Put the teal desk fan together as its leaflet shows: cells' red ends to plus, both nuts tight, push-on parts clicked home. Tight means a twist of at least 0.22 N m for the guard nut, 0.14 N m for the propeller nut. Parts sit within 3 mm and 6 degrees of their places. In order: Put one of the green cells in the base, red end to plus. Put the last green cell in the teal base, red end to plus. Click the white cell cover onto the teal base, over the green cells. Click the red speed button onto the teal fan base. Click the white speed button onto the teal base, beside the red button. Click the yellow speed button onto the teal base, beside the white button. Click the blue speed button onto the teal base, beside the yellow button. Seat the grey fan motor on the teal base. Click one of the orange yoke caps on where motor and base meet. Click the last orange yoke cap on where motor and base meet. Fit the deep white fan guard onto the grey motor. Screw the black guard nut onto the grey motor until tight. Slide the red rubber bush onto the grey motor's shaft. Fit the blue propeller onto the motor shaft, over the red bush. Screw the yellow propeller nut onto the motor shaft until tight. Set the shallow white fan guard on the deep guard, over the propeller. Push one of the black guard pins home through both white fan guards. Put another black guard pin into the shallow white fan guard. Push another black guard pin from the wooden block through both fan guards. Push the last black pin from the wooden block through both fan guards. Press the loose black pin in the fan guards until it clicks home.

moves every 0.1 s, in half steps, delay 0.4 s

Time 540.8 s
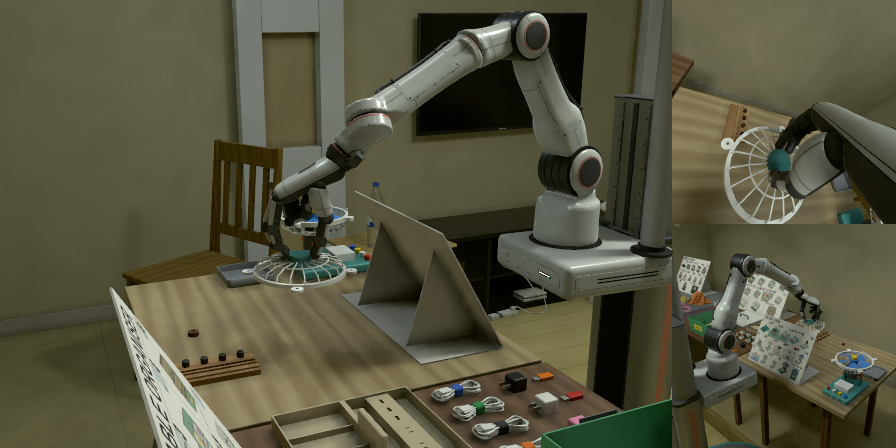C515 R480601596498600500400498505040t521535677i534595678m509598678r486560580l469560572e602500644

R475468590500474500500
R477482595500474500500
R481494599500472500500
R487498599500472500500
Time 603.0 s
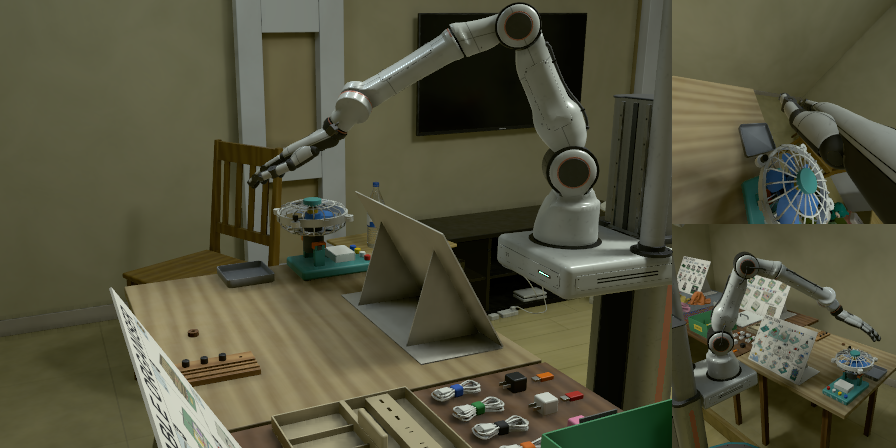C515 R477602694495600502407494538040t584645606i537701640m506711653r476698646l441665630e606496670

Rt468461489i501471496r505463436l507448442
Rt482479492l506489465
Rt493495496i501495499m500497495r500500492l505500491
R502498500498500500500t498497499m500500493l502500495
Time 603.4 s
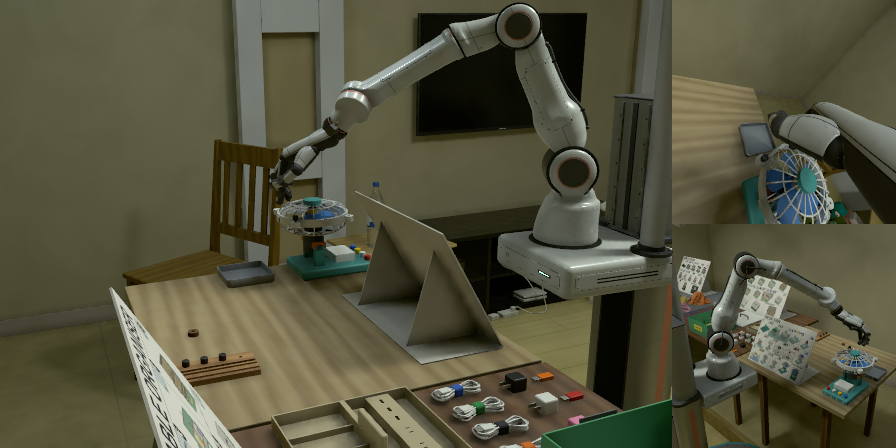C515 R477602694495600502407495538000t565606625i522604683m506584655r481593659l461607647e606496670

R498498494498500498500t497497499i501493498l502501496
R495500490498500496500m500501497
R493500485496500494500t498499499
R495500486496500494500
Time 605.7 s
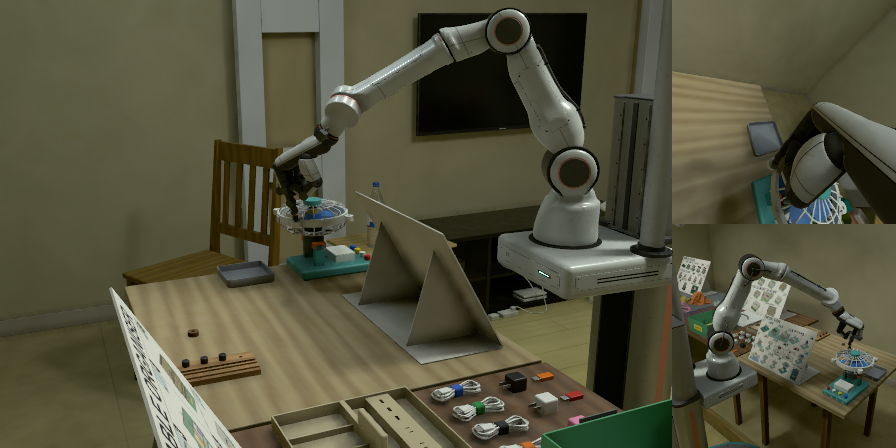C515 R474607689500600500407500538000t530563614i525568677m509562605r486557594l469555585e600498669

hold
Ri500501500
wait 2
Ri499503501
hold
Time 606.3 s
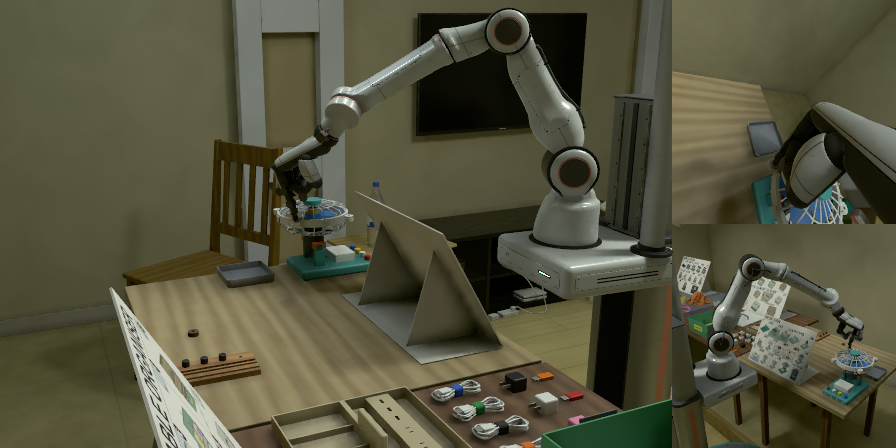C515 R474607689500600500407500538000t530563614i525568677m509562605r486557594l469555585e600498669

Ri499504501
R504498500i499504501
R504494502
R504494504i499505502
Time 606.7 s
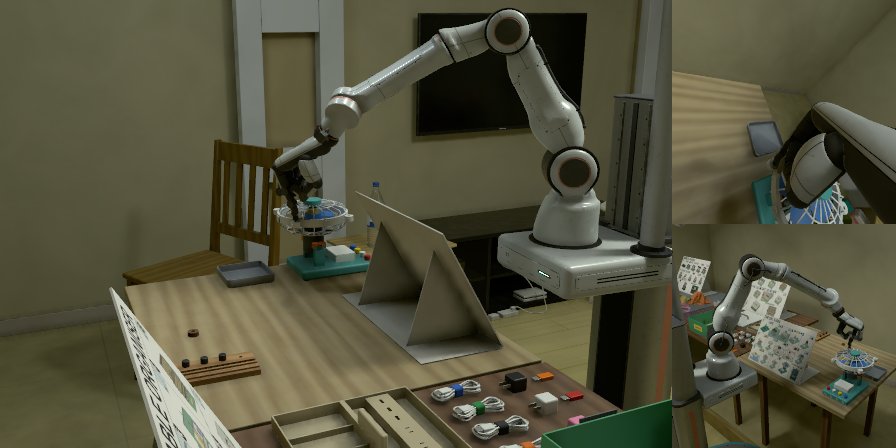C515 R474607689500600500407500538000t530562614i525566676m509562606r486557594l469555585e600498669

R502496506i499503501
R502500504i500501500
R502504502
R504506500i500498499
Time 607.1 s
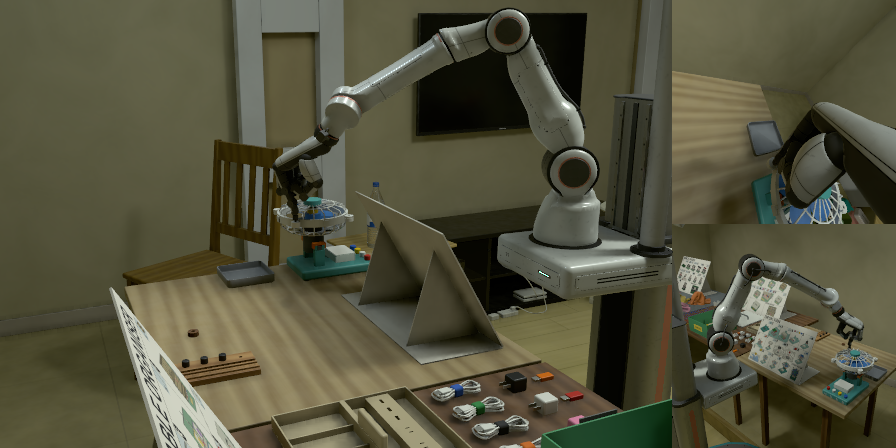C515 R474607690500600500407500538000t530562614i524567677m509562606r486557594l469555585e600498670

R504508500i500502501
Ri499503501
R504510498i500501501
Ri500498499
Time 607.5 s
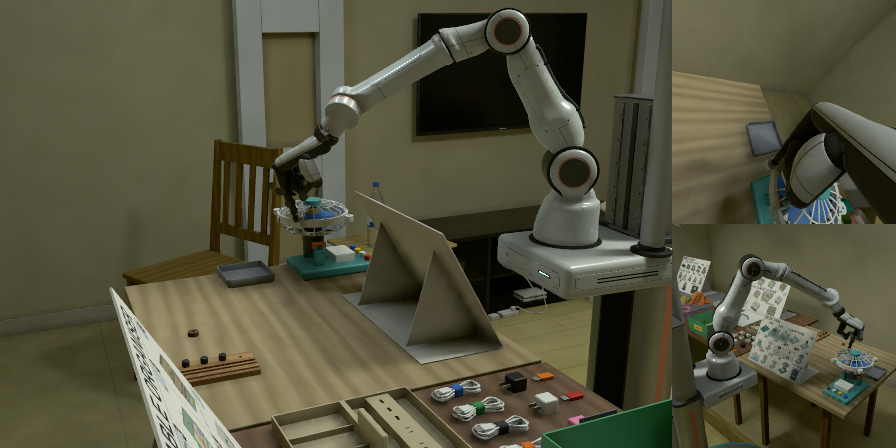C515 R474607690500600500407500538000t530563614i524568677m509562606r486557594l469555585e600498670

Ri500498499
Ri501497499
Ri500498500
Ri500498500
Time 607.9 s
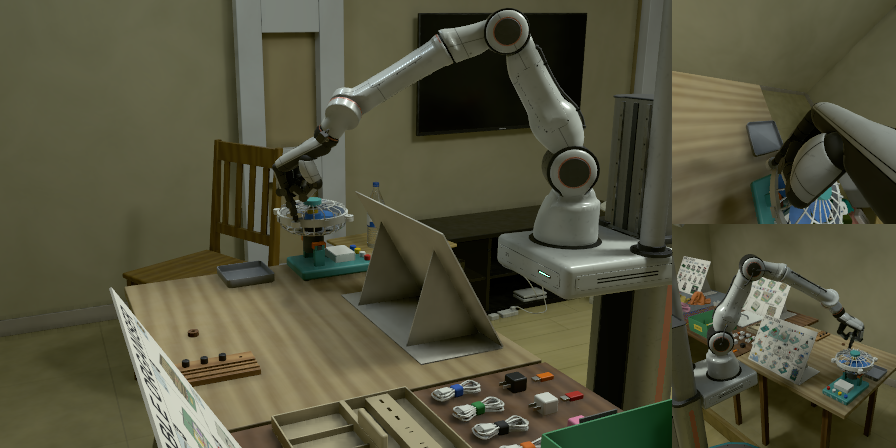C515 R474608690500600500407500538000t530563614i524569677m509562606r486557594l469555585e600498670

Ri500498499
Ri500501500
Ri500499500
hold
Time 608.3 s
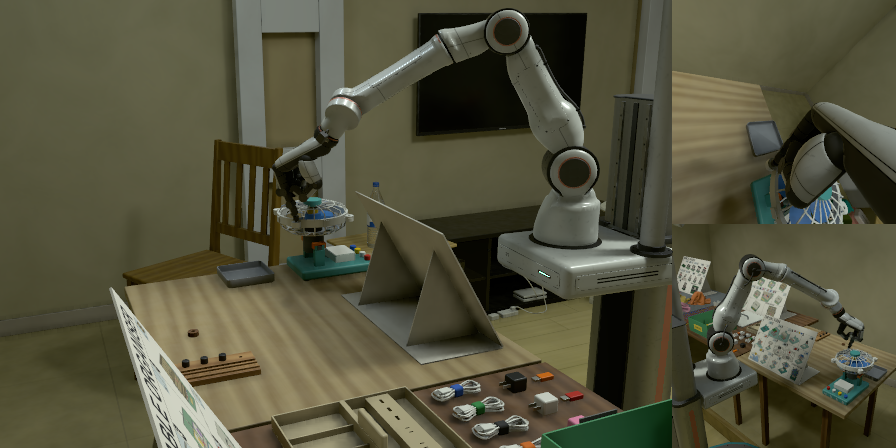C515 R474608690500600500407500538000t530563614i525567676m509562605r486557594l469555585e600499670

R506506500i500498500
Ri500501500
R504508500i499503501
R502510500
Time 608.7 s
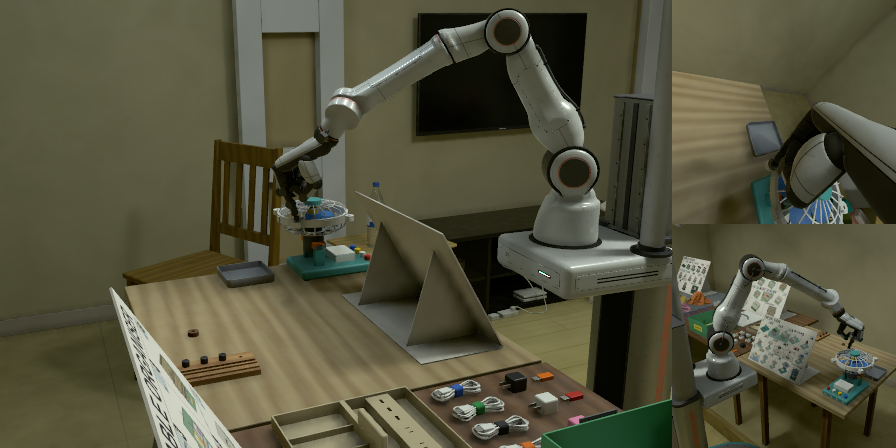C515 R474608690500600500407500538000t530563614i525566676m509562605r486557594l469555585e600499670

R504512500
Ri499505501
hold
Ri499505501
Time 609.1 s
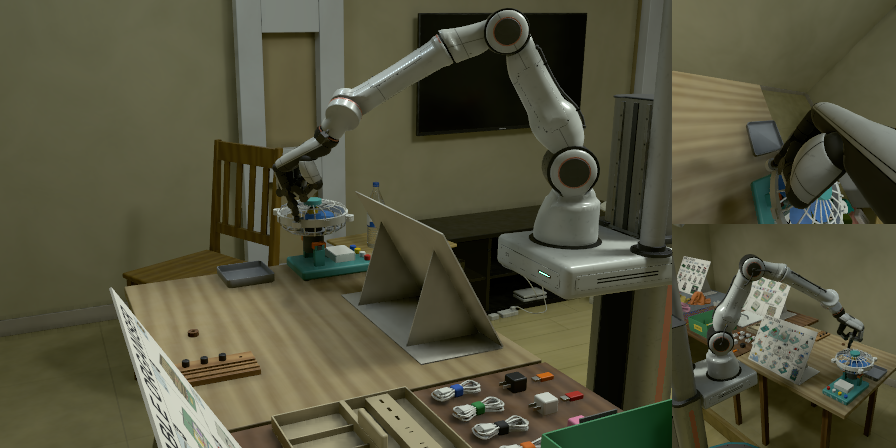C515 R474608690500600500407500538000t530562614i525565676m509562606r486557594l469555585e600499670

R504510500
hold
Ri499507502
hold
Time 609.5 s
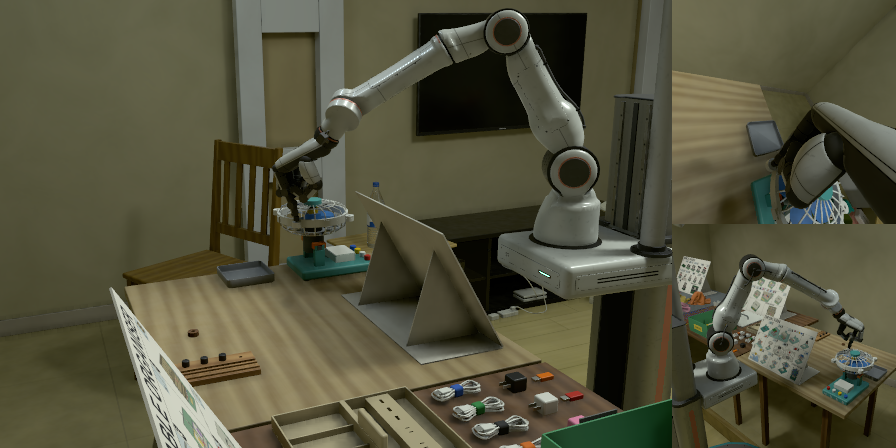C515 R474608690500600500407500538000t530562614i525565676m509562605r486557594l469555585e599499670

hold
Ri499508502
hold
Ri498509503
R504512500
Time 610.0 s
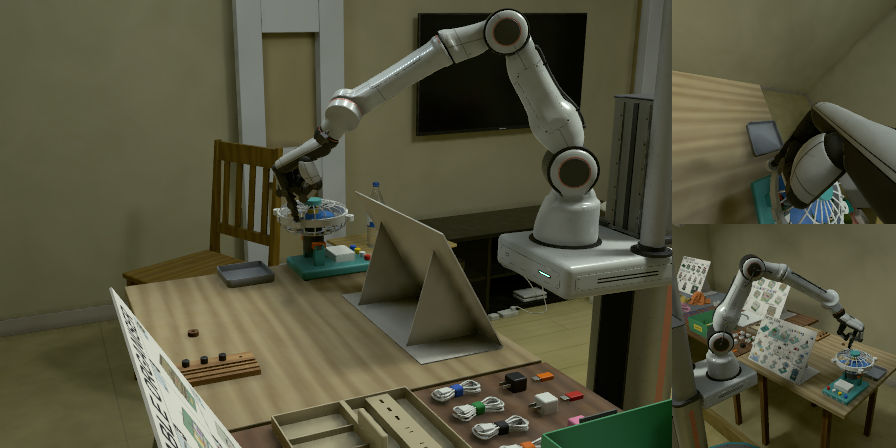C515 R474608690500600500407500538000t530562614i525566676m509562606r486557594l469555585e599499670

R504514500i498509503
R502514500
hold
hold
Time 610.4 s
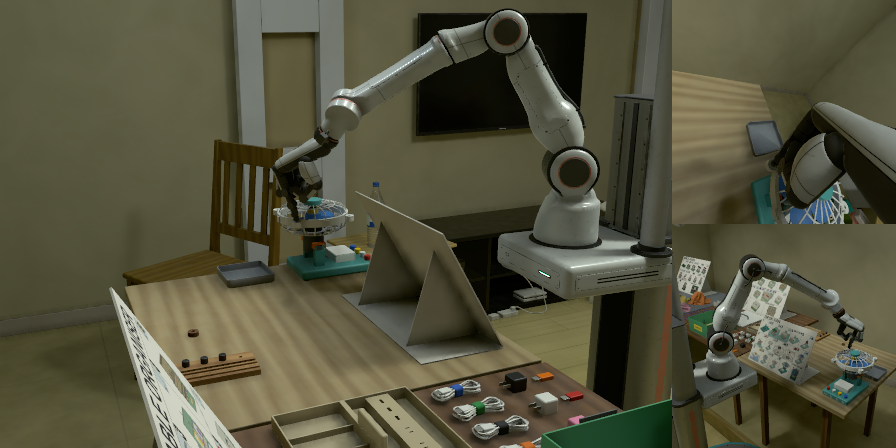C515 R474608690500600500407500538000t530562614i525566676m509562606r486557594l469555585e599499670

hold
hold
hold
R504502500
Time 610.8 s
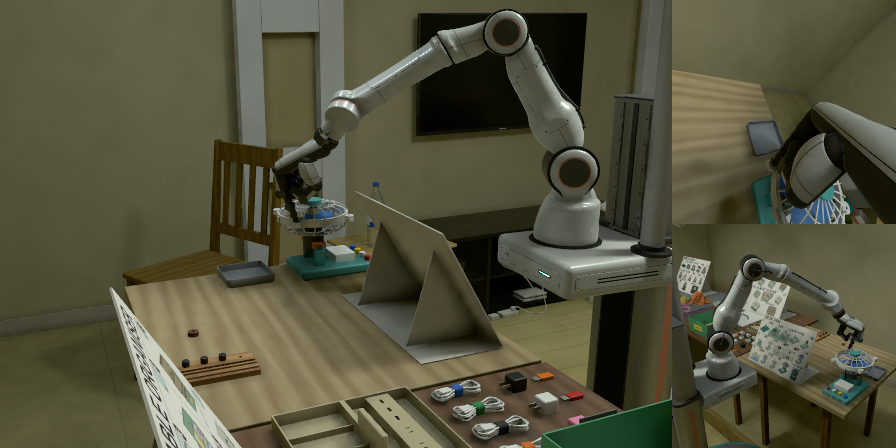C515 R474609690500600500407500538000t530563614i524569677m509562606r486557594l469555585e599499670

R504494500
R504480500
R506468502i499506501
R512464507i501496499
R513472509i501494498
R510484507
R504494502i500496499
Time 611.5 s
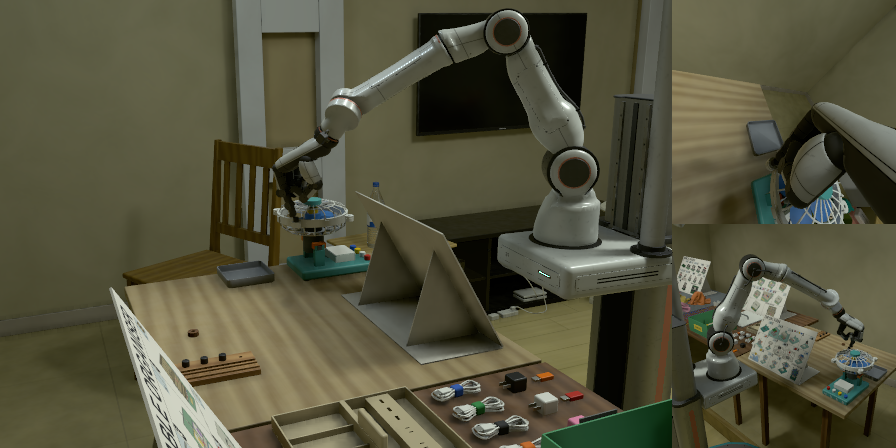C515 R474607690500600500407500538000t530563614i523575679m509562606r486557594l469555585e601498670

hold
Ri500498499
Ri500499500
hold
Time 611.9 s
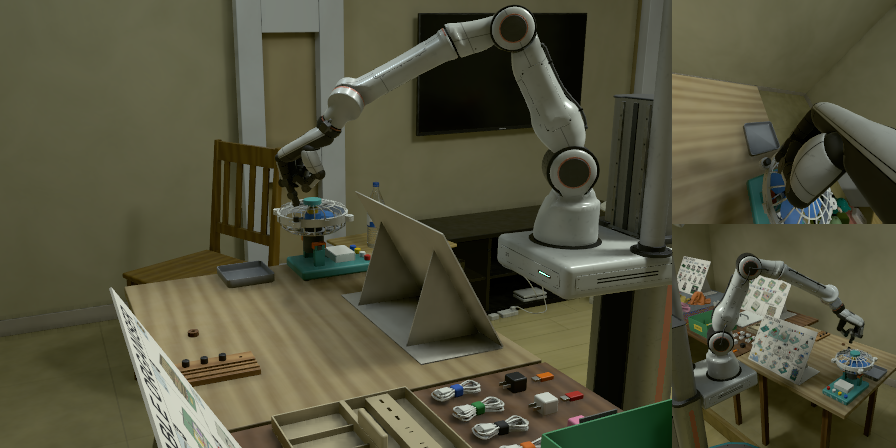C515 R476602692500600500407500538000t530563614i524569677m509562605r486557594l469555585e603497670

Ri500499500
Ri500499500
hold
Ri500501500
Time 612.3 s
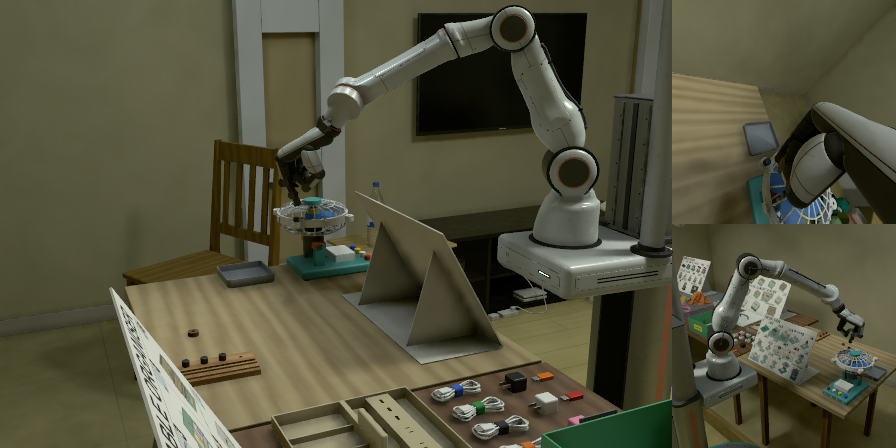C515 R476602692500600500407500538000t530563614i524568677m509562605r486557594l469555585e603497670

hold
Rt500501511i498514504
Rt497490540i496538507
Rt494457560i495565503
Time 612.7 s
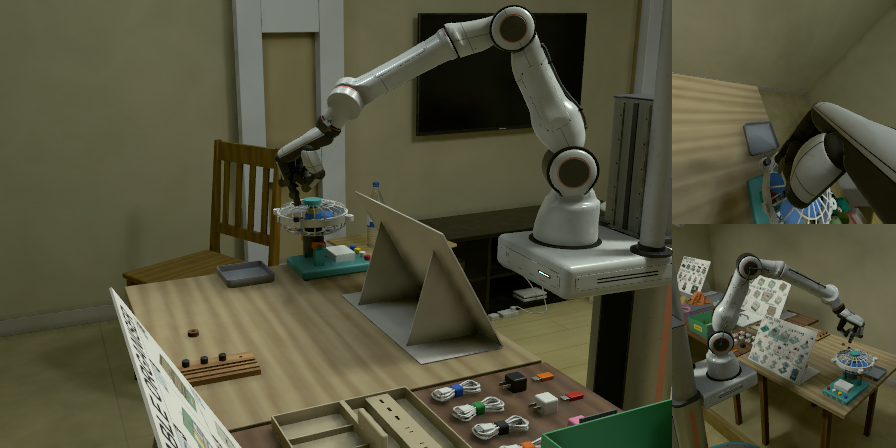C515 R476602692500600500407500538000t530563614i525566676m509562605r486557594l469555585e603497670

Rt493426547i499562498l501500500
Rt495435520i501542494
Ri501524494
Rt499488497
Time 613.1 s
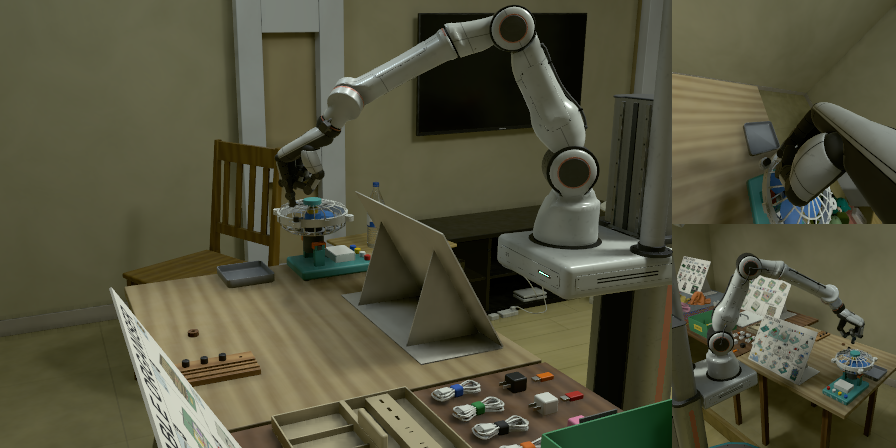C515 R476602692500600500407500538010t527551655i521602683m509562605r486557594l469555585e603497670

hold
hold
Rt500499500i500507498
Rt500509502i500501500
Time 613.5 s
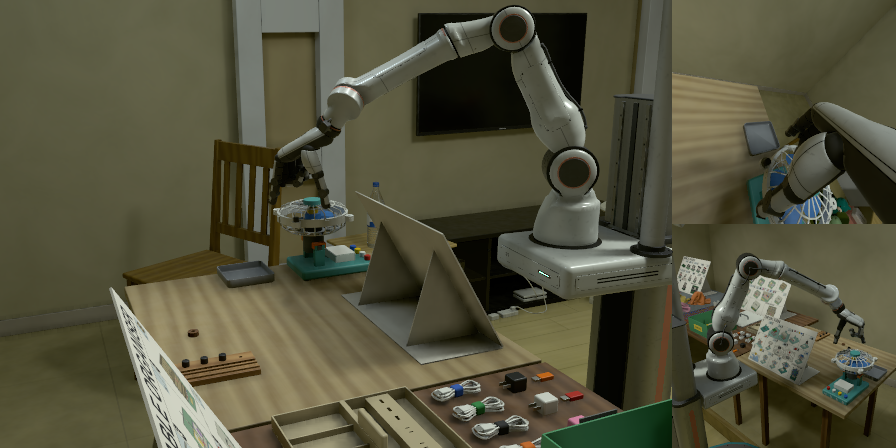C515 R476602692500600500407500538092t522487676i522640679m509562605r486557594l469555585e603497670

R501502490t500515502i500494500
R498506476500502502500t500516501i500488501
R491514453t500511500i500488500
R487522433500500502500t500511500i500490500
R480530412498500502500t500512500i500489500
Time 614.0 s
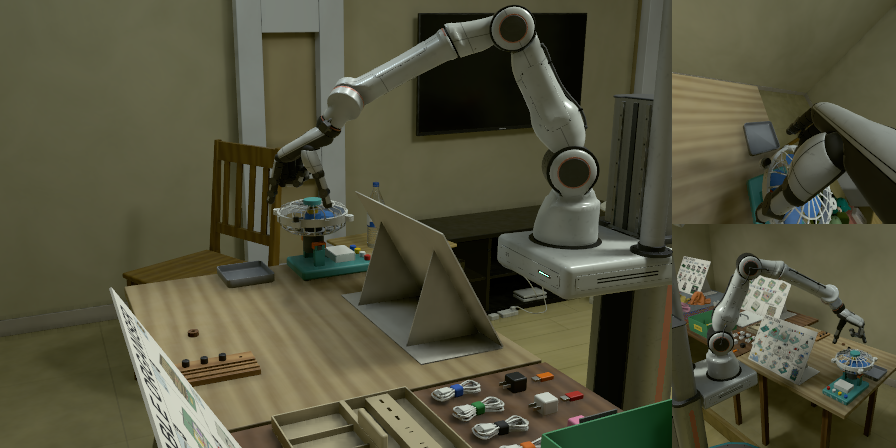C515 R476602691500600500407500538092t521489676i522644678m509562605r486557594l469555585e603497670

R479534400t500512500i500489500
R478536392498500502500t500510500i500490500
R478536392498500504500t500508498i499489497
R476534394t500509492i500489490
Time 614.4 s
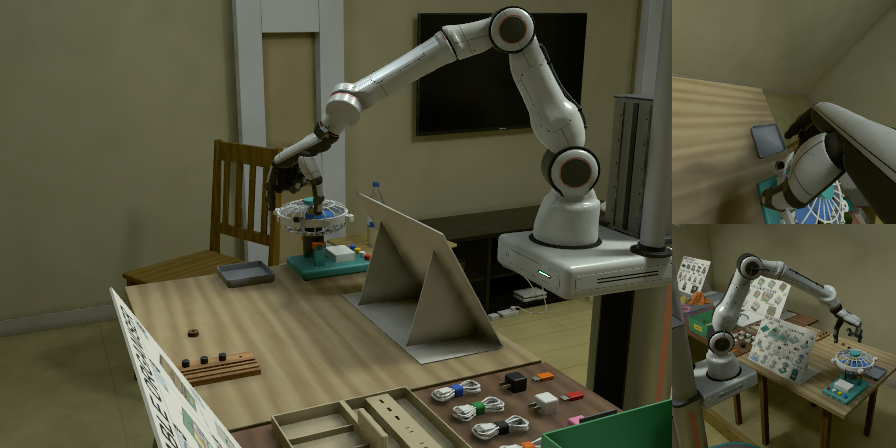C515 R473605682499600500408500538070t521504677i522630678m509562605r486557594l469555585e601498667

R478534394498500504500t500509485i501488482
R478536394498502504500t500507487i502489482
R478536394498502504500i502490489
R476536394498500504500t502506491i502490496
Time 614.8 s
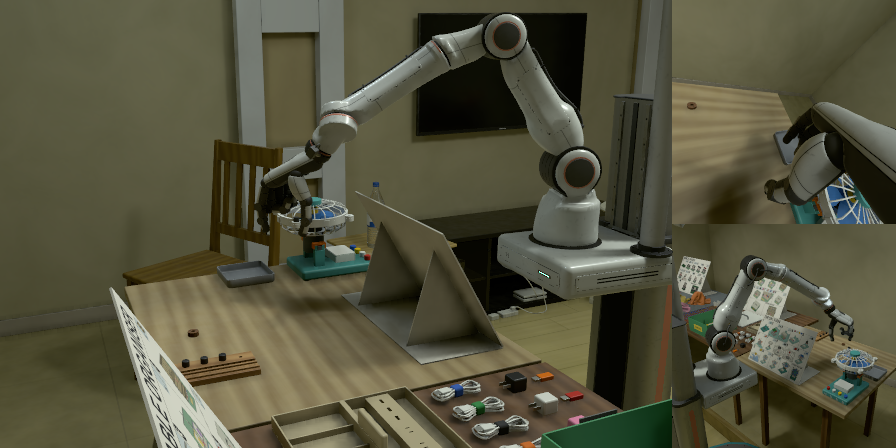C515 R468613660498600498408499539049t521518676i521615678m509562605r486557594l469555585e594501660

R476536394t503511493i501494499
R477536396498500504500t502511495i500495500
R477536396496500504500i500498500
R477536396496500504500t499494502l501500499
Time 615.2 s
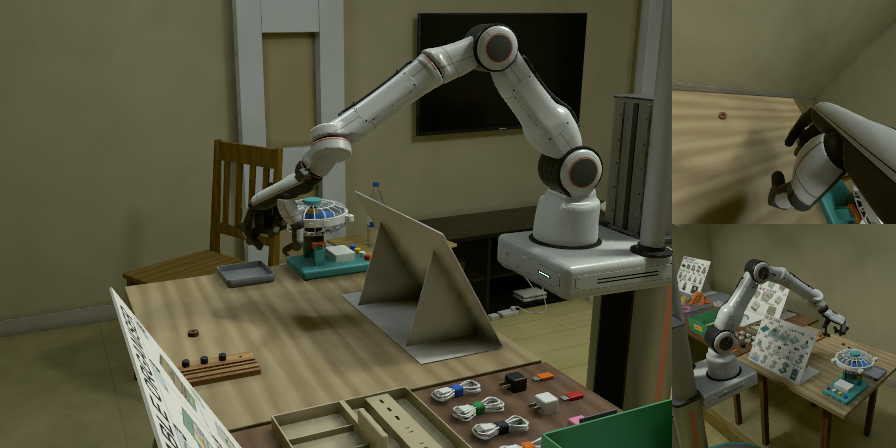C515 R463622636497600498408498540030t522529662i523599657m509562605r486557594l469555585e586508651

R477538396498500504500t500503498i501491497m500500497r500501497l501501497
R477538396498500506500t500502499i500499500m500500501r500501500l501500500
R477538398t501508497i501495498m500500499r500500499l500500499
R478534410498500504500t500502500i499504501m500500502r500500502l500500501
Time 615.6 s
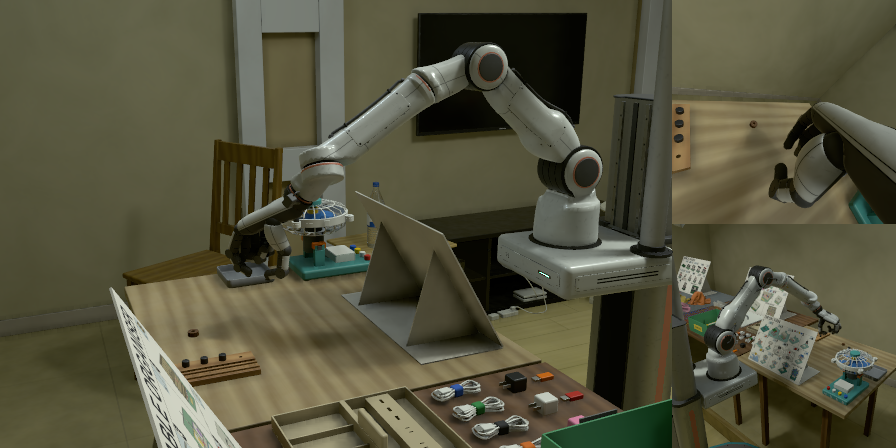C515 R457630613496600496408497540015t524540655i524592657m509562605r486557594l469555585e578518640

R482530420498500504500
R488520445t500499501
R492512467
R497504486
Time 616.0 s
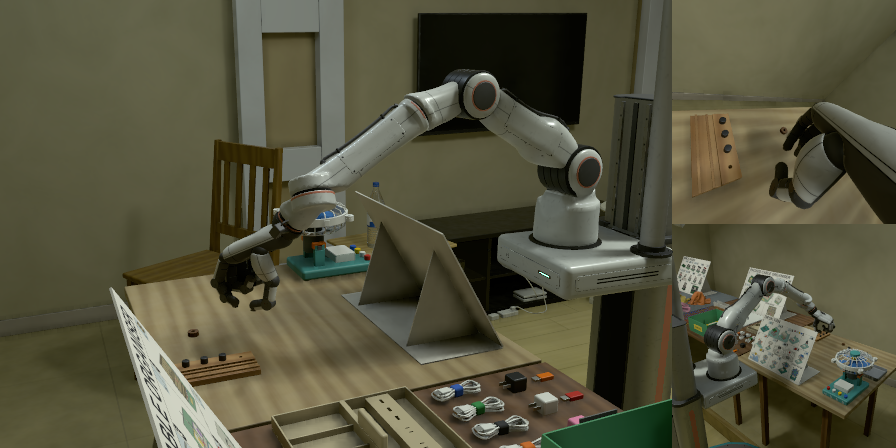C515 R452639590494600495409496541012t524542654i525589656m509561605r486557593l470555584e572532628

R500498498498500502500
hold
hold
hold
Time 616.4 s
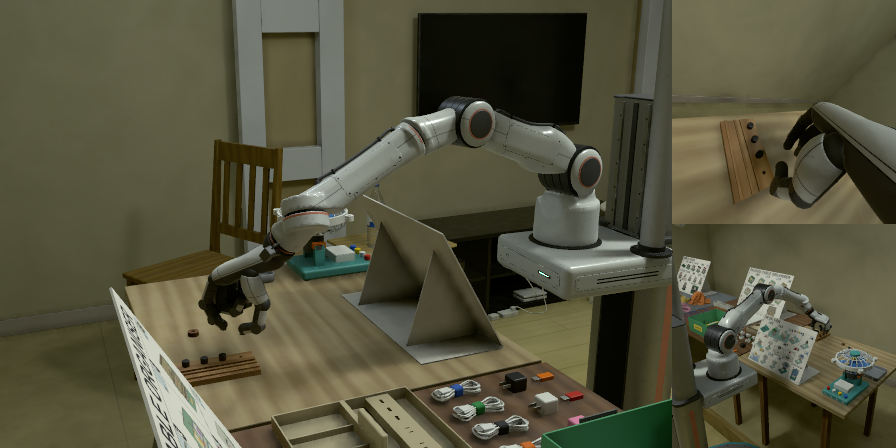C515 R449645576492600495409495541013t524542654i524591656m509561605r486557594l469556584e569545621

hold
hold
R500498504
hold
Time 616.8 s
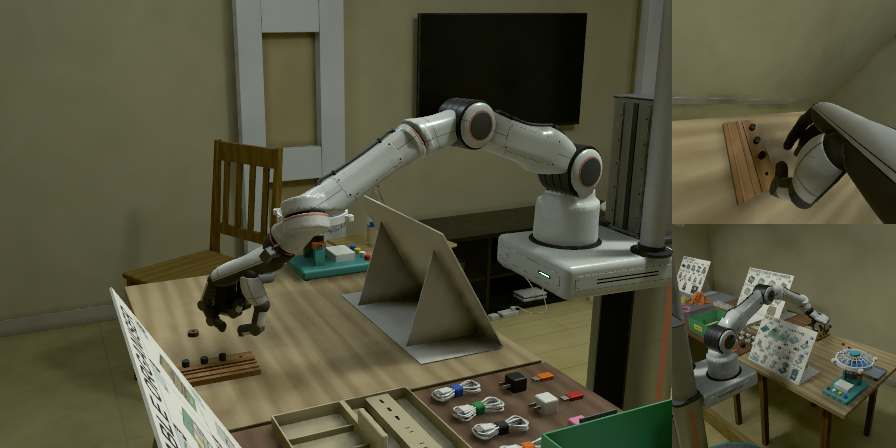C515 R449644576492600494409495541013t524542654i524591656m509561605r486557594l469556584e569545621

R500498504
hold
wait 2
R498502496
R493508487
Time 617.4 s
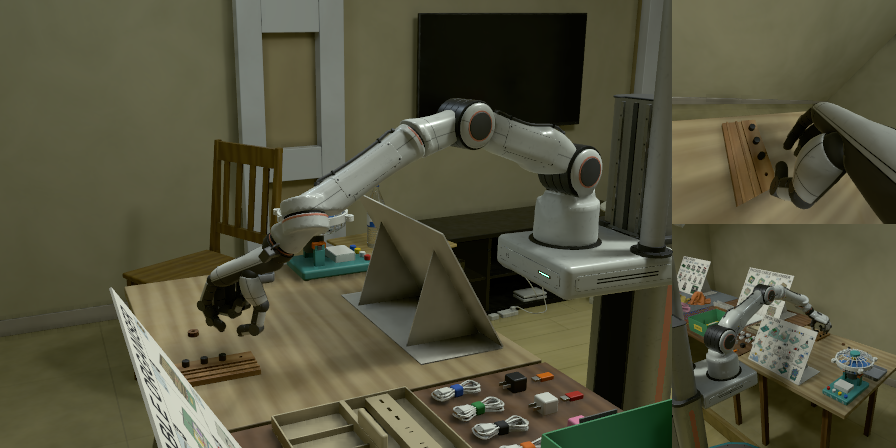C515 R449644576492600494409495541013t524542654i524591656m509561605r486557594l469556584e569545621

R486520477
R480526470
R484532475
R489530483
R496524494
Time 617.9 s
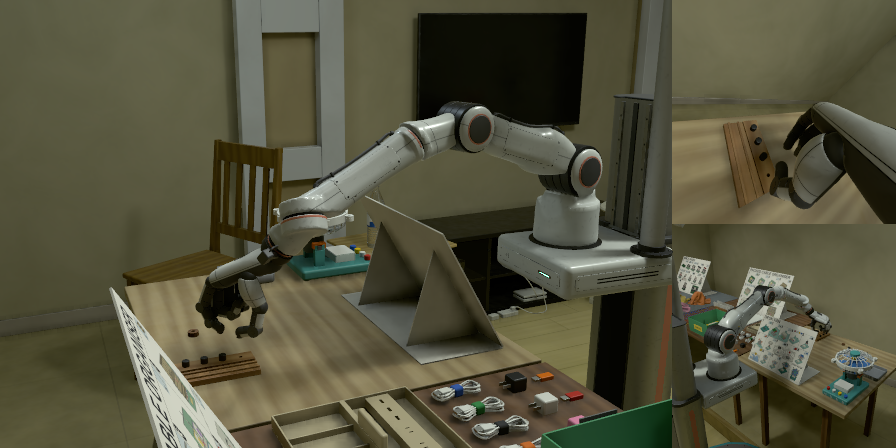C515 R447646574492600494409495541013t524542654i524591656m509561605r486557594l469556584e568551620

R500518500
R502512502
R502510502
hold
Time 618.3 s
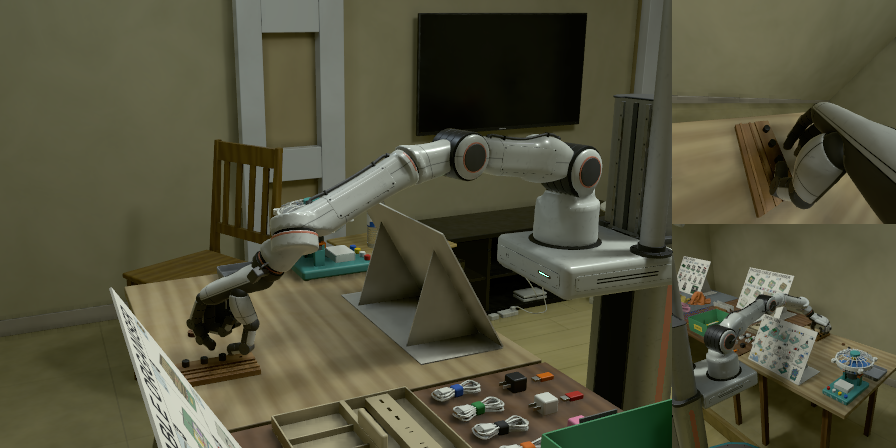C515 R444652569492600495409495541013t524542654i524591656m509561605r486557594l469556584e566562617

hold
R502498502
R502496502t500503501i500498500
Rt500506500i500495500
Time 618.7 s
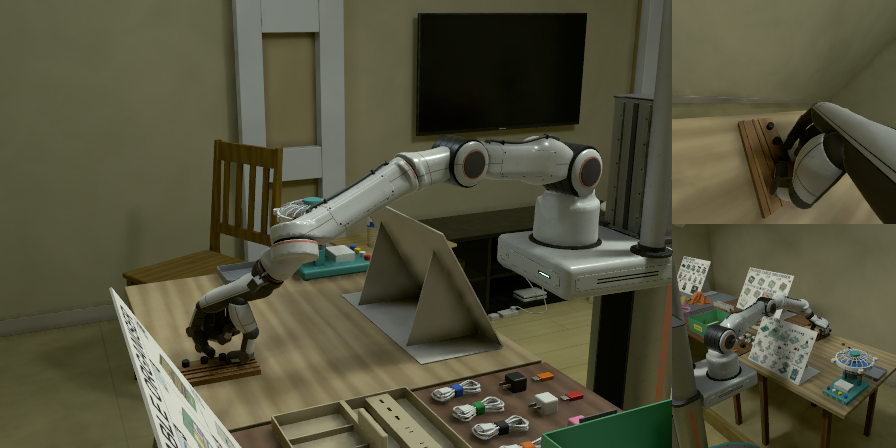C515 R444655569492600494409495541012t524543654i524591656m509561605r486557594l469556584e566564617

R502496502t500505500
Ri500495500
Rt500501500i500495500
Rt500502500i500495500
Rt500502500i500495500
Rt500503500i501495500
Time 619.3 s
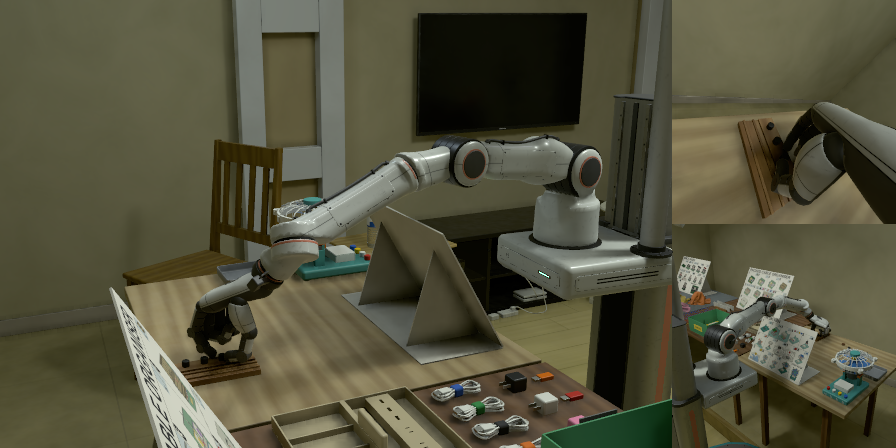C515 R444655569492600494409495541005t524548654i525587656m509561605r486557594l469556584e566564617

Rt500499500i500499500
Rt500501499i500498498m500500499r500500499l501500499
Rt501503498i501497497m500500495r500500496l501501496
Ri501497498
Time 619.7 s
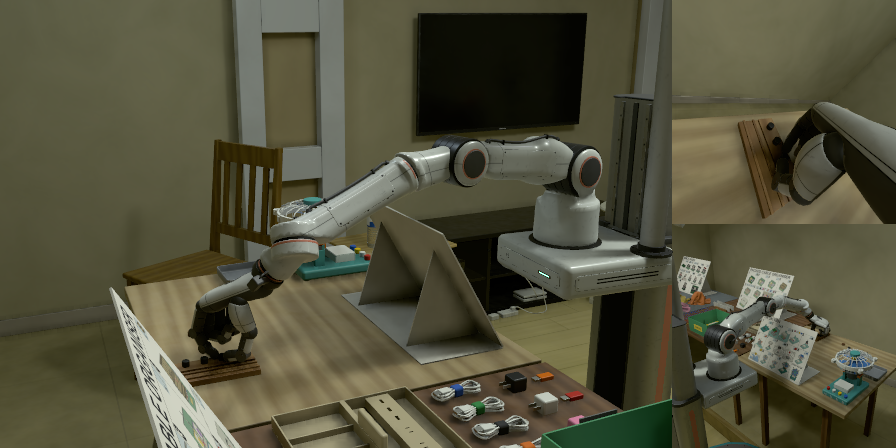C515 R444655569492600494409495541001t524549655i525582657m509561605r486557594l469556584e566564617

Rt501504499i501497499m500500495r500500496l501501496
Rm500500495r500500496l501501497
Ri500497499r500501496l500501497
R502496502m500500496r500501496l500501497
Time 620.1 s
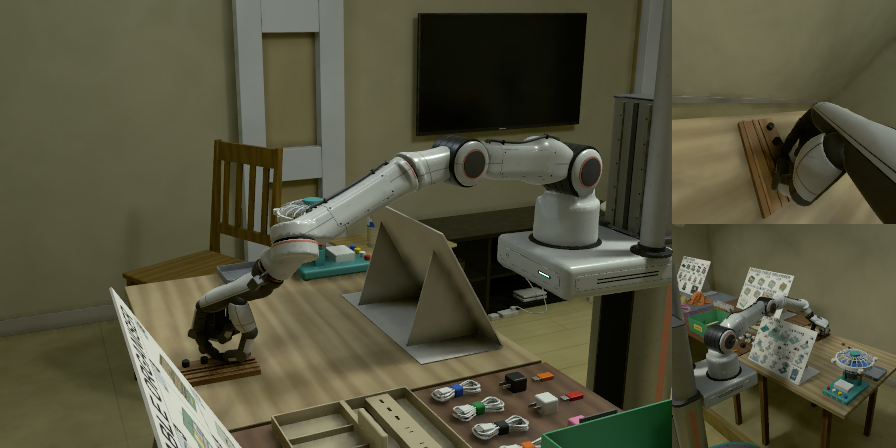C515 R444655569492600494409495541001t524549654i526581656m509562602r486557591l470556582e566564617

R502488502m500500496r500501496l500501497
R502478504
R505466510m500501497r500501497l500500498
R508458523
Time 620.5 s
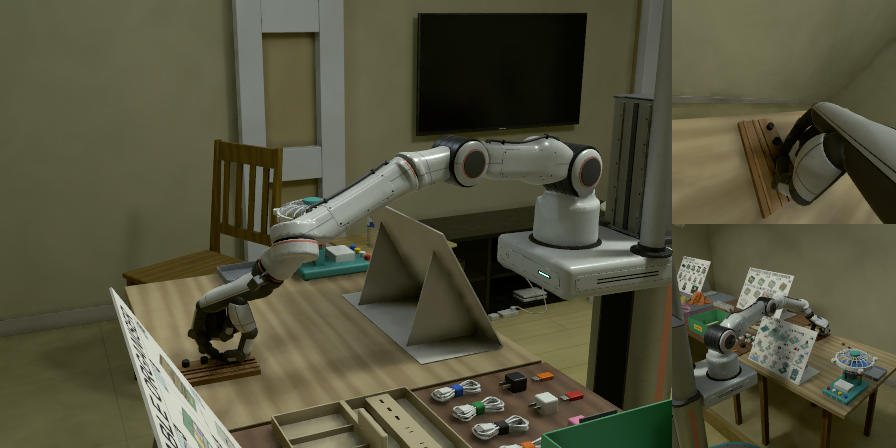C515 R444655569492600494409495541000t525550654i526581656m509562597r486558586l470558578e566564617

R513444541m500501499r499502498
R518434559
R521426570500500500500
R523424572500498500500
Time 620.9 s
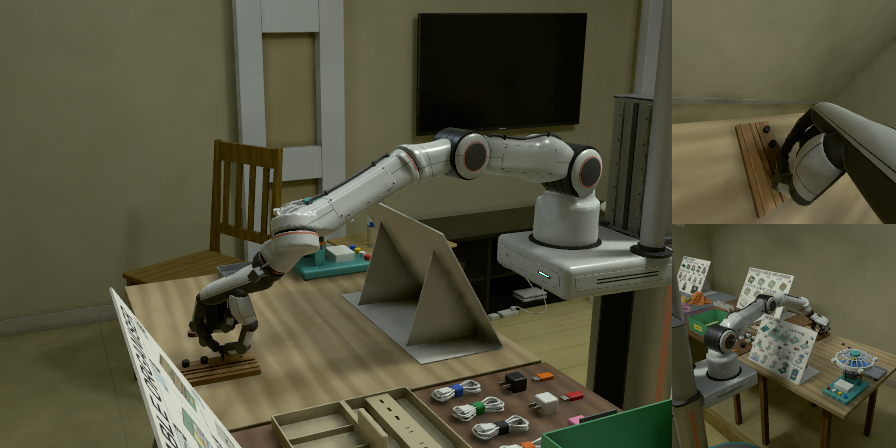C515 R444650570492599494409495541001t525550654i526581656m509562592r486559582l469558575e566560618

R523424572
R523424572
R523424572
R523426572
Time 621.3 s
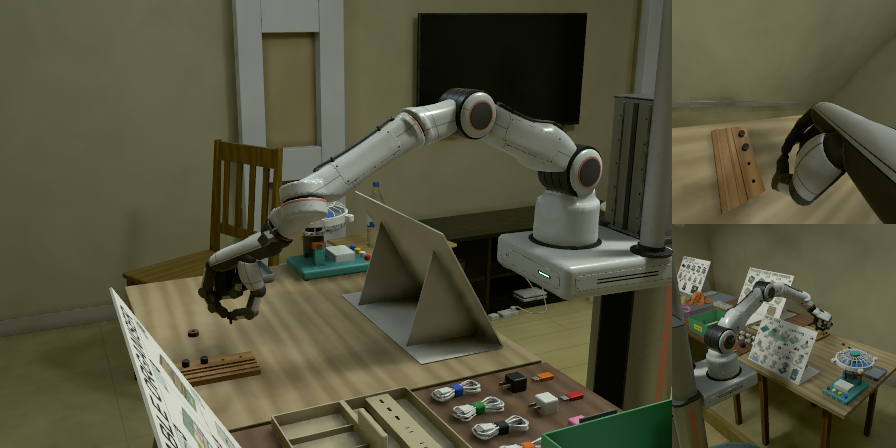C515 R448634584490599494409494540001t525550654i526581656m509563592r485560581l469558574e572535627

R521424572
R521426572
R524432578
R526440582
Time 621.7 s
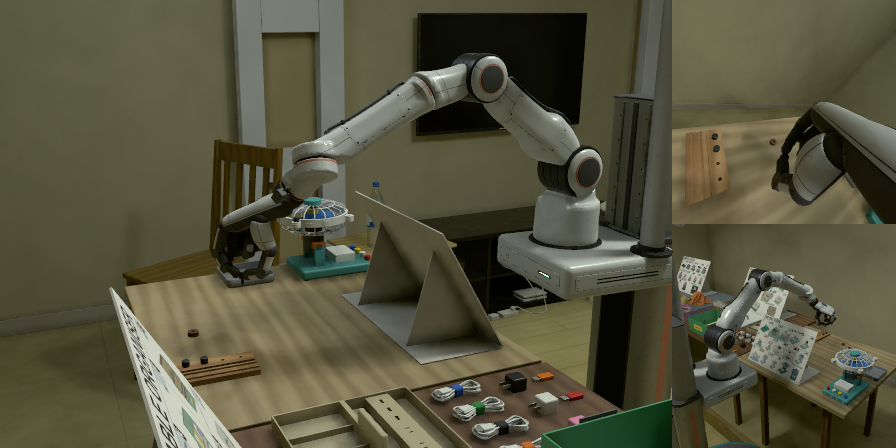C515 R452620597490599493409494540001t525550654i526581656m509563592r485560581l469558574e578522634

R526450588
R527460592
R529472596502498500500
R531478598
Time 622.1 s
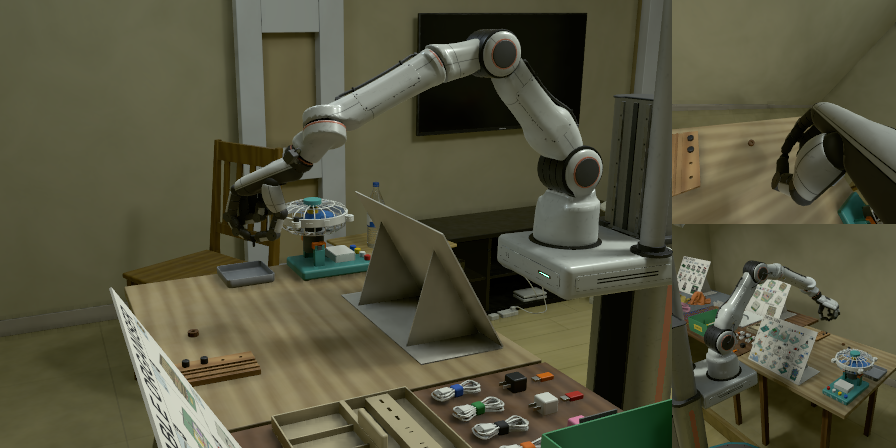C515 R457605613490599493409494540001t525550654i526581656m509563592r485560581l469558574e586510643

R531484600
R531490600
R531496598
R531498600
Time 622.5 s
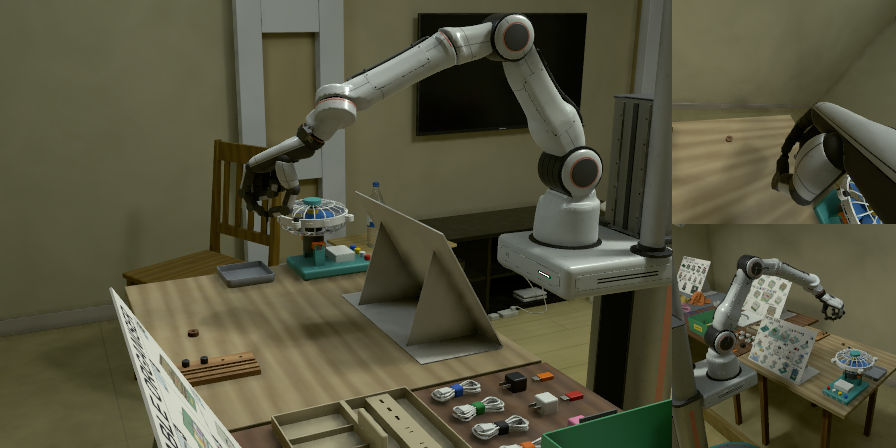C515 R463597633490599494408493539001t525550654i526581656m509563592r485560581l469558574e596501652

R531498599
R531498599
R531498597502500500500
R533500599
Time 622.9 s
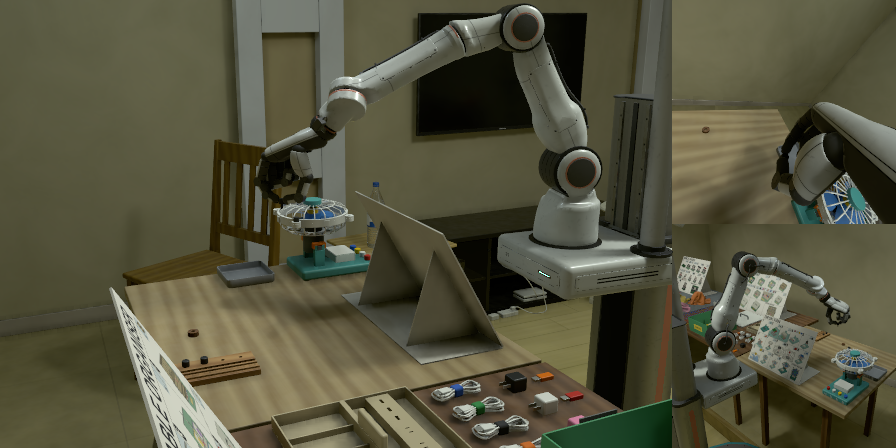C515 R469596655490599494408493539001t525550654i526581656m509563592r485560581l469558574e604496660

R533498601
R533498601
R531498598
R531500598502500500500
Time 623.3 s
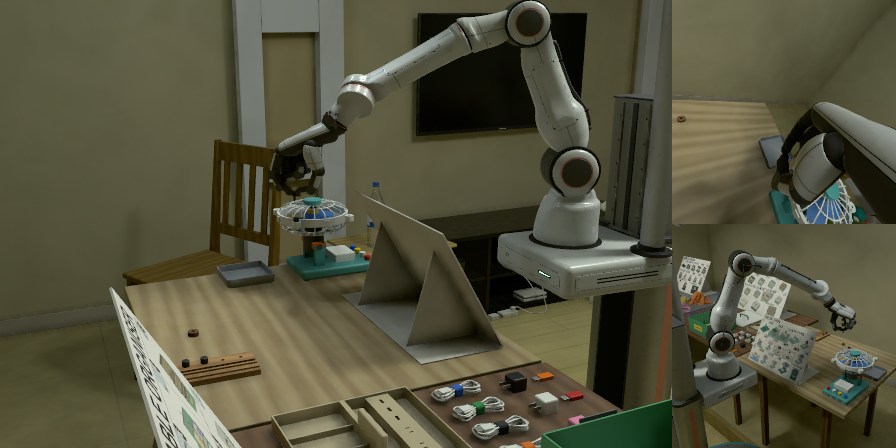C515 R475596676490599494408493538001t525550654i526581656m509563592r485560581l469558574e609494665

R531500598
R531500599
R533502599
R531506597502498500500
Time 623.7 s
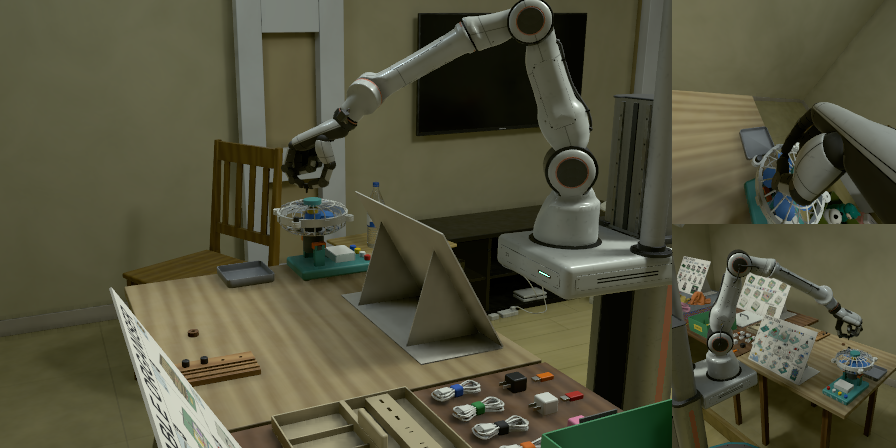C515 R482596698489599494408493539001t525550654i526581656m509563592r485560581l469558574e613493670

R531516597
R529528592
R523542572
R516550549
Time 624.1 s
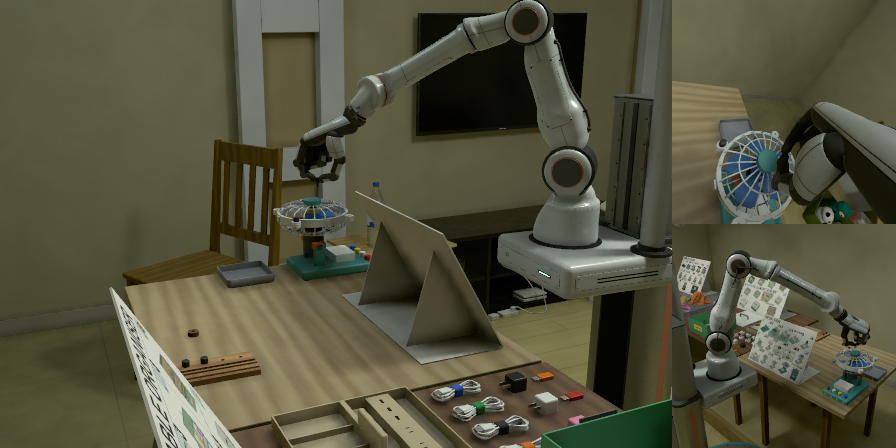C515 R488596719489599494408492538001t525550654i526581656m509563592r485560581l469558574e614493675

R510546525
R506534506
R502514498
hold
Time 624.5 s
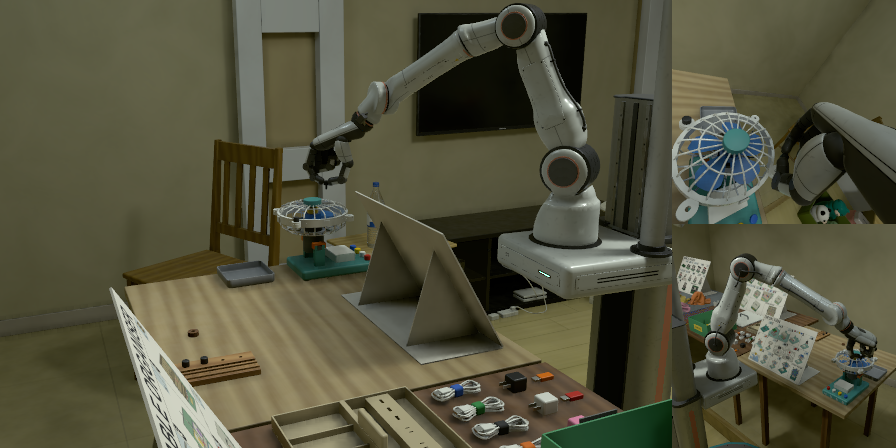C515 R493605738489599494408492537001t525550654i526581656m509563592r485560581l469558574e610496684

hold
hold
hold
hold
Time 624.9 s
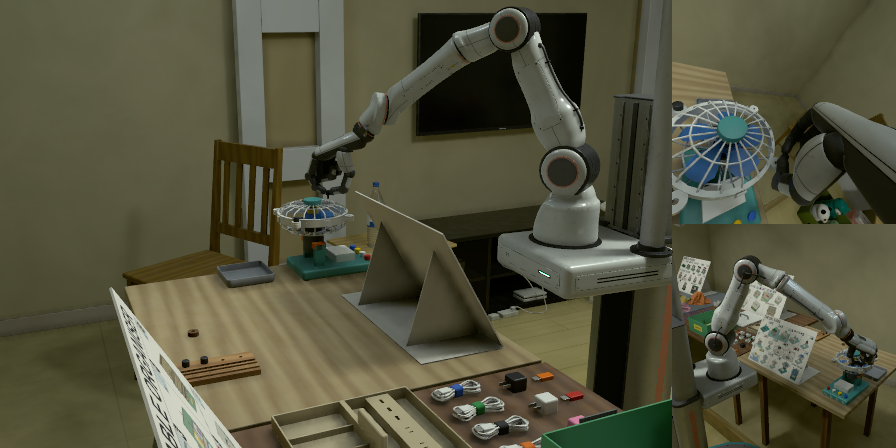C515 R494610740489599495408492538001t525550654i526581656m509563592r485560581l469558574e609497685

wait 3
R502498496
R500500494
hold
R502498498
hold
hold
